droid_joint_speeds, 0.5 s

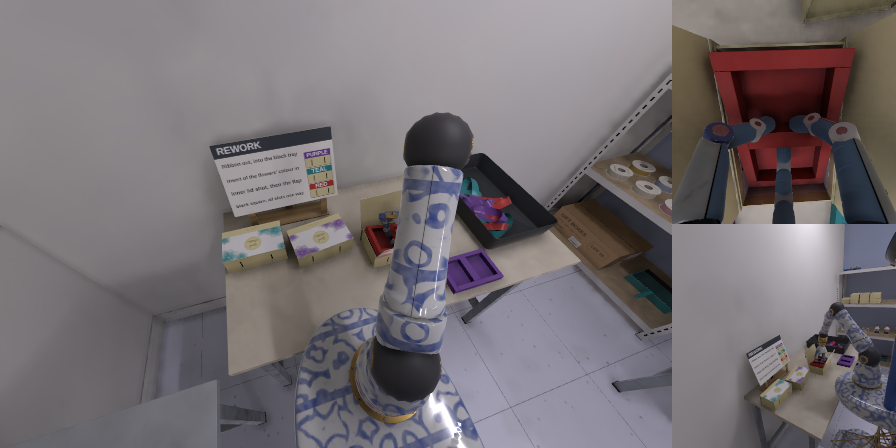R joints 24 40 -14 106 30 44 -27, 441 -210 65, 4 21 -98, 85 -51 -7, 26, tips 0 -20 145, 16 7 144, -22 12 147. Torso joints 556. Base. Camera 12 129 774, 60 -18 -78, -29 -96 0

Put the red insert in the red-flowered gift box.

[-0.35, 0.03, -0.13, 0.27, -0.06, -0.60, 0.22, 0.92, 0.000, 0.000, 0.000, 0.000, 0.000, 0.000, 0.000, 0.000, 0.000, 0.000, 0.000, 0.000, 0.000]
